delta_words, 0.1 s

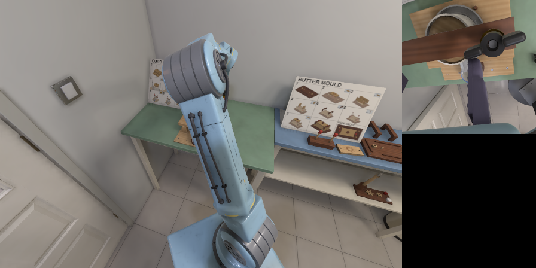R 78 391 664, -1 91 41, 94 15 -32, 72. Base. Head -23 46. Camera 677, 0 72 70, 100 0 0

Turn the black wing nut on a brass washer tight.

R right 3 down 1 away 22 tipaway 0 B500500500
